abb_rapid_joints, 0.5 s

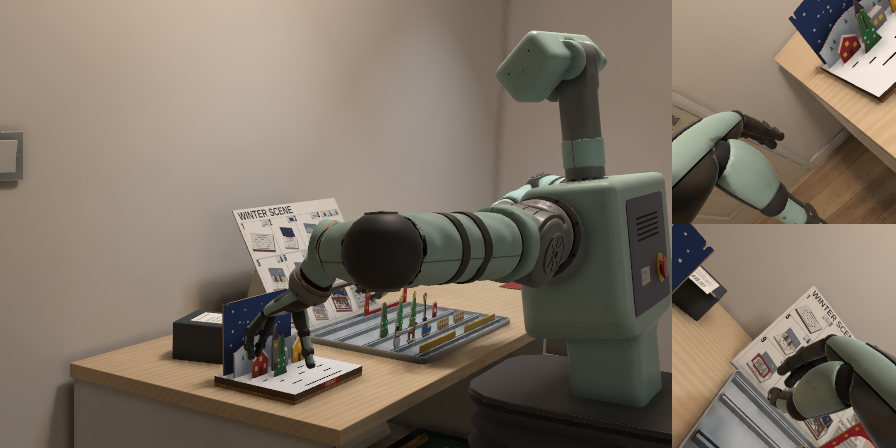R joints 75 72 -85 129 31 -84 125, 531 -209 116, 46 -3 -89, 89 0 46, 17, tips 14 40 102, 18 72 107, 4 66 105. L joints 19 94 -17 140 74 -74 86, 403 310 124, -1 0 -100, -100 0 1, 81, tips 13 10 103, 18 -89 104, 3 -90 105. Torso joints 214. Base. Camera -370 1470 508, 51 -85 -13, -86 -51 4
T_ROB_R: MoveAbsJ [75.3,72.4,-84.8,129.4,30.5,-83.9,125.1], vmax, fine, tool0;
T_ROB_R: g_MoveTo 17.0;
T_ROB_R: Set_thumb [14.5,39.8,101.9];
T_ROB_R: Set_index [17.6,72.4,107.0];
T_ROB_R: Set_middle [3.6,66.4,105.1];
T_ROB_L: MoveAbsJ [18.9,94.2,-16.7,140.1,74.1,-74.3,86.3], vmax, fine, tool0;
T_ROB_L: g_MoveTo 80.6;
T_ROB_L: Set_thumb [12.7,10.3,103.3];
T_ROB_L: Set_index [17.8,-89.0,104.3];
T_ROB_L: Set_middle [3.5,-89.5,105.2];
Set_torso [214.5];
Set_base [0.0,0.0,0.0];

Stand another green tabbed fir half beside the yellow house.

T_ROB_R: MoveAbsJ [72.6,85.2,-87.0,127.5,21.9,-65.1,121.3], vmax, fine, tool0;
T_ROB_R: g_MoveTo 17.3;
T_ROB_R: Set_thumb [14.6,39.7,101.9];
T_ROB_R: Set_index [17.5,72.6,107.0];
T_ROB_R: Set_middle [3.7,66.3,105.9];
T_ROB_L: MoveAbsJ [19.0,94.7,-16.3,140.2,74.5,-74.2,86.3], vmax, fine, tool0;
Set_torso [212.5];
